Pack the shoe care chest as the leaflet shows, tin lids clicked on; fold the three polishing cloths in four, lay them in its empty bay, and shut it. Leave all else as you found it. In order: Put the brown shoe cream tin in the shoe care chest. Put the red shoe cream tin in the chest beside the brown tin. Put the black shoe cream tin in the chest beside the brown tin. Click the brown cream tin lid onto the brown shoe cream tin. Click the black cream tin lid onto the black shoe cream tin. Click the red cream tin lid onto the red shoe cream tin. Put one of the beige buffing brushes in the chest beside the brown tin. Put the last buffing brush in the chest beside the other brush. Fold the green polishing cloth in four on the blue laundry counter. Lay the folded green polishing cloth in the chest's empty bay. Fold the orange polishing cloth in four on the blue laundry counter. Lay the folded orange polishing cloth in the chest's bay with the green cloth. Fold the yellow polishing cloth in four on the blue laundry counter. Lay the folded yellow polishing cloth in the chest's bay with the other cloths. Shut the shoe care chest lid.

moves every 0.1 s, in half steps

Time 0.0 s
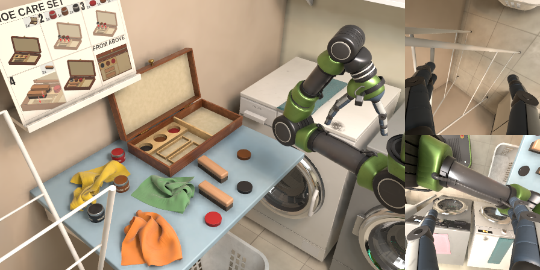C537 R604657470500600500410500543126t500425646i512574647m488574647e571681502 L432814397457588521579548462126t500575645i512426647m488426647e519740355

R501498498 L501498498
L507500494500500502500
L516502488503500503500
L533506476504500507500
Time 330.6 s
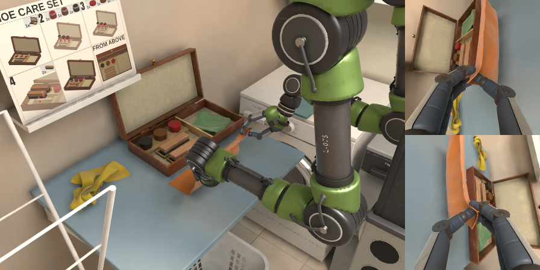C537 R536701522414550505455419538000t500498644i512502647m488505647e636653465 L498701479484550585544581461000t500506645i512497647m488499647e566653384

R541534466497500495500 L541536464495498495500
R539532466497502495500 L539532466495498495500
R538530468497502495500 L537530466495500495500
R537528466494502493500 L537528466493498496500
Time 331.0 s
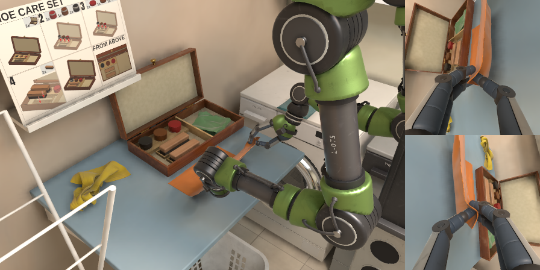C537 R542706517415553504453421540000t500498644i512502647m488505647e641651461 L504706473484553583547578459000t500506645i512497648m488499647e571651380

R539526466494502491500 L537526466493498496500
R539524466494502491500 L539526466492498494500
R539524466496502491500 L539524466492498494500
R534522469496502493500 L536522469492498494500
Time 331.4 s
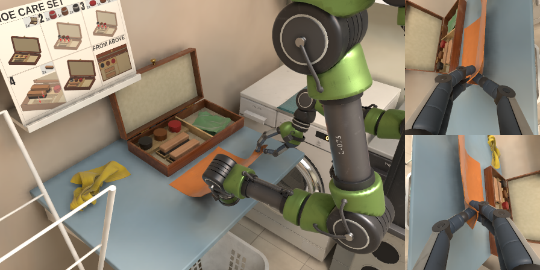C537 R549711511418557504450425543000t500498644i512503647m488505647e645649457 L511711467485557581550575457000t500506645i512497648m488499647e575648376

R530520472496502493500 L530518472493498496500
R522514480 L522514480
R517510486497500497500 L515510486
L508506492498500499500
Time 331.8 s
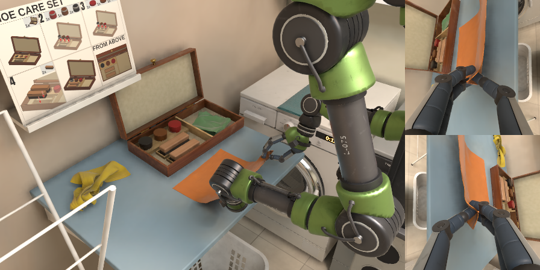C537 R553714508420559504448427545000t500498644i512503647m488505647e648647454 L515714464486559579552573455000t500506645i512497648m488499647e578647374

R503502497500500498500
hold
R500500500
hold
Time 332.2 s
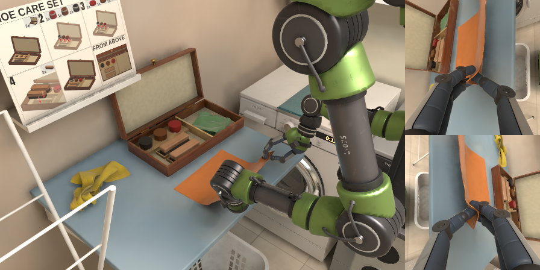C537 R553714507420560503447428545000t500498644i512503647m488505647e648647454 L516714463486560579552572454000t500506645i512497648m488499647e578647373

hold
hold
hold
L498500500
R499500502
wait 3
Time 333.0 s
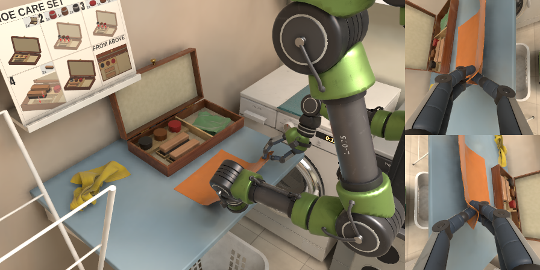C537 R553714507420560503447428545000t500498644i512503647m488505647e648647455 L515714463486560579552572454000t500506645i512497648m488499647e578647373

hold
R497498503498502499500 L495498503500496498500
R489498507495506495500 L490498509497494495500
R477496516491512490500 L479496517491486490500
R465494525489518486500 L471494525486480485500
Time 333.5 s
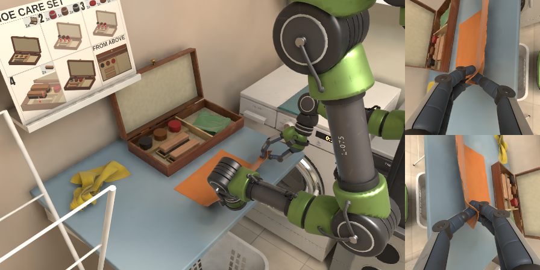C537 R551714509423563505447431550000t500498644i512503647m488505646e647648457 L513714465484563576557569455000t500506645i512497648m488499647e576648374

R458492531484522483500t500528481 L462492532484476483500
R453492534483526481500 L459492534483474481500
R451494534481528480500 L457494537483472479500
R451496534481528480500 L457496537480470478500
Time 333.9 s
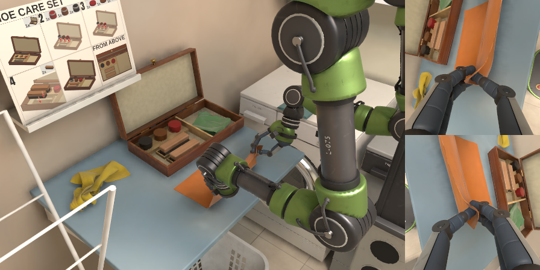C537 R543713514431572509449442564000t500498644i512503648m488505646e641652465 L506713470481572567571558459000t500506645i512497648m488499647e567652380

R455500533481528480500 L459500534480470478500
R456506531481528480500 L462506532480470478500
R457510529481528480500 L464510531482470477500
R459514528480528478500 L466514531482470477500
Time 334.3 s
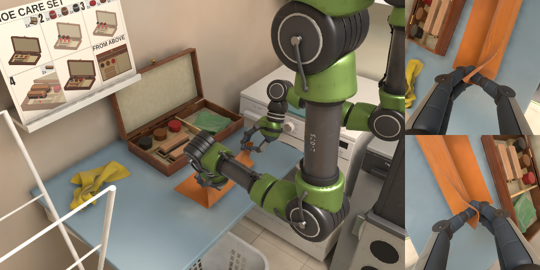C537 R536715520442580511454456577000t500498644i512503648m488505646e631655474 L500715476480581555584543467000t500506645i512497648m488499647e558655388

R459516528480528478500 L464514531480468478500m500524485
R458516531478530478500 L464516531480468476500
R458516531478530478500 L464516531480468478500
R459516528481528480500 L466518529480470478500
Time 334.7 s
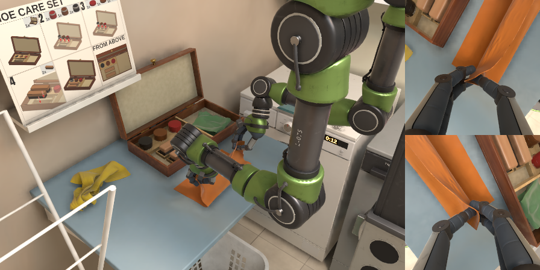C537 R529718525454588510464471589000t500498644i512503648m488505646e619656483 L494718481482589542594528479000t500506645i512497648m488499646e548656398

R461518528481526480500 L468518528481470480500
R465520525483526481500 L467520526483472479500
R467522524483524481500 L471522523483474481500
R470524521486524483500 L472524521486476483500
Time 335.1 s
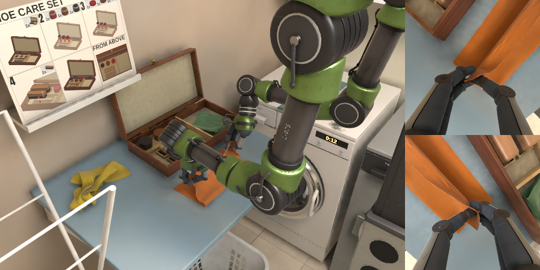C537 R523722529466594507475484595000t500498644i512503648m488505646e608655491 L488722485488595530598515492000t500506645i512497648m488500646e539656408

R472524521486522485500 L476522520486476483500
R474524519486520485500 L476522520486478485500
R476524518487518487500 L477524518489480486500
R479524517489516488500 L479524515489484488500
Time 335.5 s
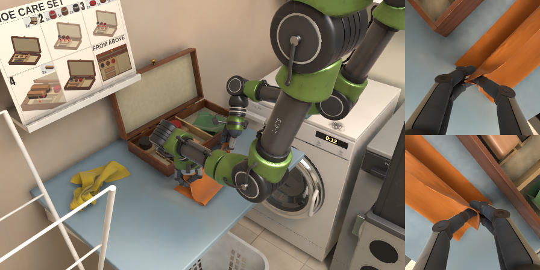C537 R518726533475597502485494599000t500498644i512504648m488505646e599653498 L484726488493598521600506503000t500506644i512497648m488500646e531654415

R484522512 L484524512494488491500
R490520509497506497500 L490522509
R493520506 L495522503
R497520503 L497518503
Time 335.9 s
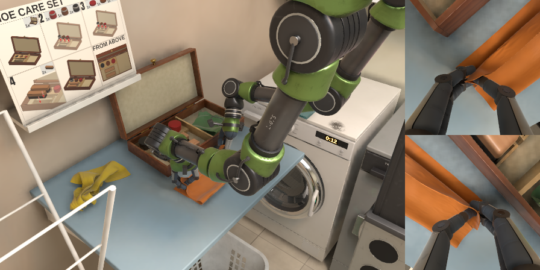C537 R517730534477597501488496599000t500498644i512504648m488505646e594651501 L482730490495598519600503507000t500506644i512497648m488500646e527652419

R499516502 L498514500
R498510500 L498510500
R498504500 L500506500
hold
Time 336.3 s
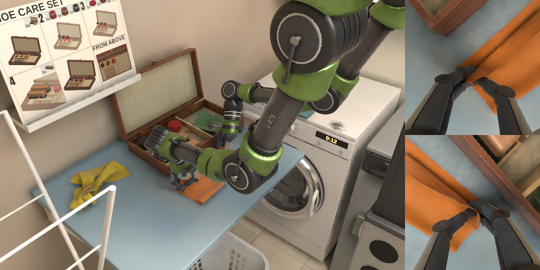C537 R516732535477597501488496599000t500498644i512504648m488505646e593651502 L482732490495598519600503507000t500506644i512497648m488500646e526652420

hold
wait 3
R503498497
L502498500
hold
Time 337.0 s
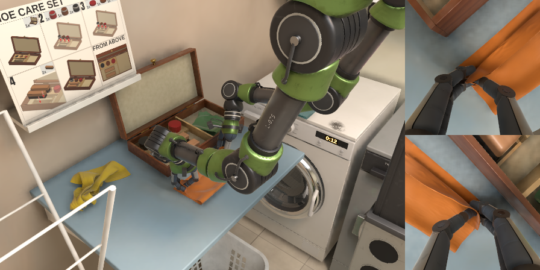C537 R516732535477597501488496599000t500498644i512504648m488505646e593651502 L482732490495598519600503507000t500506644i512497648m488500646e526652420

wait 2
Rt500527482 L501498498t500472482i500525485m500523486
Rt500515489i500485490m500487492 Lt500483489i500514491m500512492
R502498500t500491499i500508497m500508499 Lt500506499i500492498m500489499
Rt500475501i500518498m500521500 Lt500522501i500482499m500478500
Rt500471502i500525499m500525501 Lt500526502i500474500m500471501
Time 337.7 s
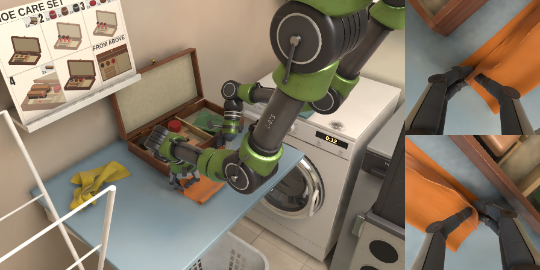C537 R516732535477597501488496599012t500485644i512513646m488515646e593651502 L482732490495598519600503507012t500516645i512488646m488487646e526652420

Rt500475502i500523500m500521501 Lt500522502i500477501m500477501
Rt500489501i500513501m500510501 Lt500509500i500487500m500488500
Rt500498500i500505500m500503500 Lt500502500i500496500
L500498498
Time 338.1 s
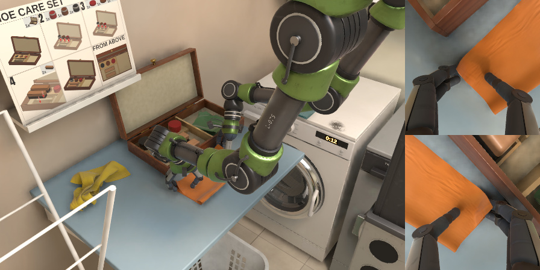C537 R516732535477597501488496599043t500469645i512530646m488530647e593651502 L482732490495598519600503507043t500531645i512471647m488471646e526652420

R500498502t500501500i500499500m500499500 L498498499
R501498504 L496498499
R501498506 L494498499
R501498506 L493498497
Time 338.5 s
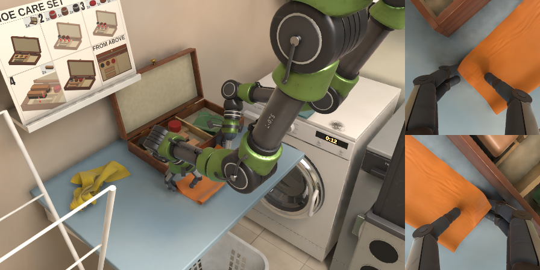C537 R516732535477597501488496599042t500470645i512529646m488529647e593651503 L481732490495598519600503507042t500530645i512471647m488471646e525652420

R501498506 L493498497
R501498506 L493498497
R501498506 L493496497
R501496506 L493496497
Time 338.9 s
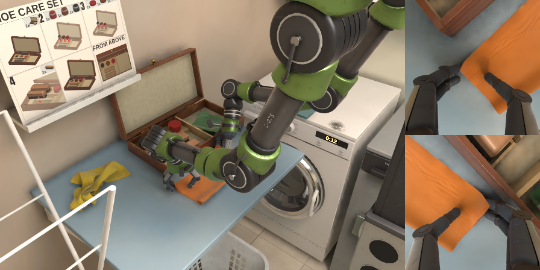C537 R516732537477597501488496599042t500470645i512529646m488529647e592650503 L479732490495598519600503507042t500530645i512471647m488471646e525652421

R499496506 L493496497
R499494506 L491494498
R500490508 L491490498
R500482510 L489484498
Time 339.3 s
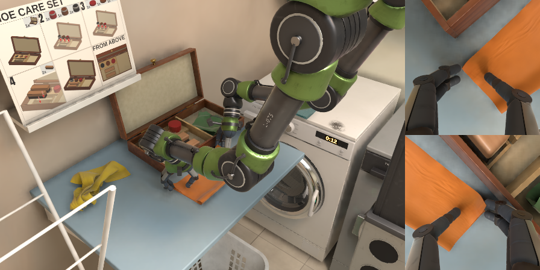C537 R516731538477597501488496599042t500470645i512529646m488529647e592650504 L478731490495598519600503507042t500530645i512471647m488471646e524651421

R499474513 L487478497
R499468513 L485470497
R499458513 L485460497
R498446511 L487448499
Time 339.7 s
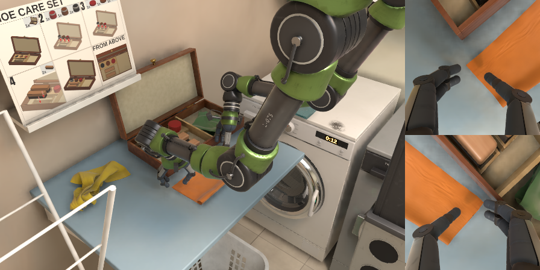C537 R515725540477597501488496599042t500470645i512528646m488529647e592650505 L475726490495598519600504507042t500530645i512471647m488471646e523651421

R500436508 L489436498
R502432508 L491430498
R503442505 L495440497
R503458503 L497456497
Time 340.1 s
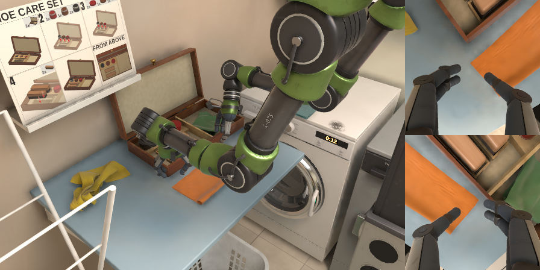C537 R515715542477597501488496599042t500470645i512528646m488529647e593650504 L473715490495598519600504507042t500530645i512471647m488471646e523651421

L500476498
R500490500
hold
hold
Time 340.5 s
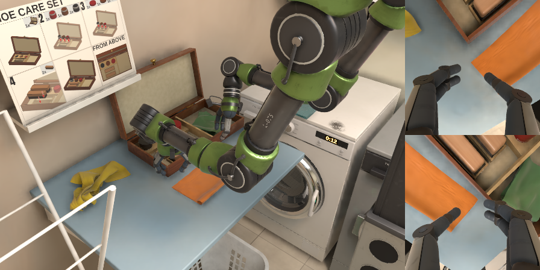C537 R515713542477597501488496599042t500470645i512528646m488529647e593650504 L473713490495598519600503507042t500530645i512471647m488471646e523651420

hold
R500500492500504498500t500499500i500502500m500501500 L500498498500496500500t500497500i500503500m500503500
R498502482500510498500 L493498497500490500500t500493498i500506498m500505499
R492508467497522497500 L485496499500482498500t500497500i500503500m500503500
R488514451497530495500 L477496499500476498500t500491498i500507499m500506499
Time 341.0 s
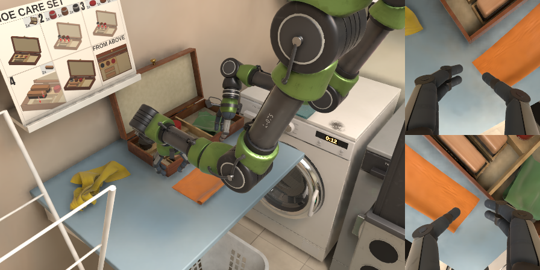C537 R515714540479598502493497600043t500469645i512530646m488530647e593651503 L472713490495598518599503512034t500526644i512475646m488474646e523651420

R486516442496538493500 L469496501500468498500t500483495i500513497m500513497
R483516436496540493500 L465496498499460496500t500502501i500498501m500499501
R482518434494542493500 L461494499499456496500i500495501
R482520432494542493500 L459494500501454496500m500493502
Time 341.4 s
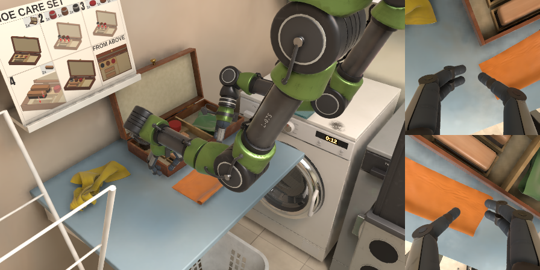C537 R512716531483599504513498599044t500469645i512530646m488530647e596652498 L467713490493598517596502529022t500519643i512480645m488479645e521651421

R482518434494542493500 L461494501500456498500
R485518436494540493500 L461496501500456498500
R483518438494540493500 L461494499500456498500
R485518438494540493500 L461494499501456496500
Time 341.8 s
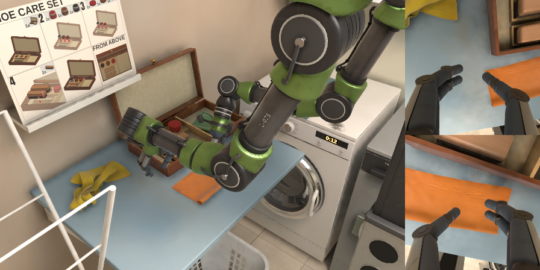C537 R509720519489599504539500592044t500469645i512530646m488530647e598653494 L459712490491599514583500555035t500527646i512475646m488474647e519650421

R485520438496540493500 L459494500501456496500
R486520442496538493500 L459494500501454496500
R489524453497530495500 L459494501500454498500
R493528469497520497500 L461494501500454498500
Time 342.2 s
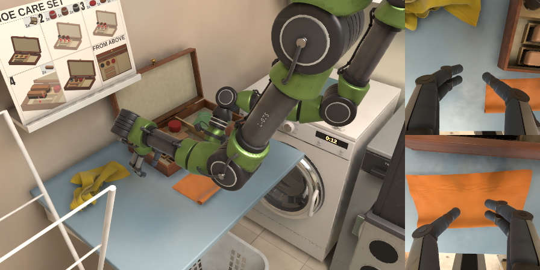C537 R506724510495600503558500582044t500469645i512530646m488530647e599654491 L452711490490599512566498575035t500527646i512475646m488474647e517649421

R498532484 L463496501500460498500
R501532494 L469496501500466498500
R501526498 L477496499500474498500
R502518500 L485496499500480498500
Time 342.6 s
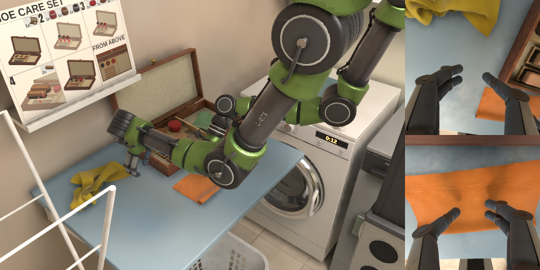C537 R506729508496600503561500579044t500469645i512530646m488530647e598654491 L446711490490599509549497587035t500527646i512475646m488474647e515649421

L492496500
hold
R502500500
hold
hold
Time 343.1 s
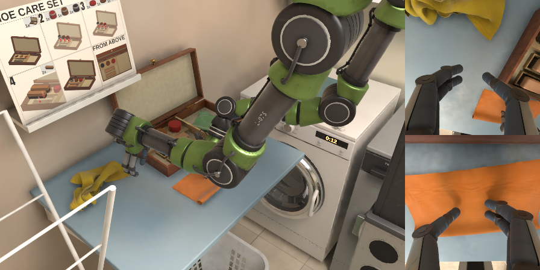C537 R506731508496600503561500579044t500469645i512530646m488530647e598654491 L445711490490599508544497590035t500527646i512475646m488474647e514648421

hold
R502500500
R502502500
R502506500
R502506500
R502508500
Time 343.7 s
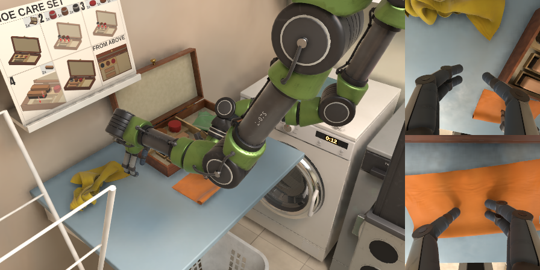C537 R506731508496600503561500579044t500469645i512530646m488530647e598654491 L445711490490599508544497590035t500527646i512475646m488474647e514648421

R502508500
R502508500
R502506500
R502506500
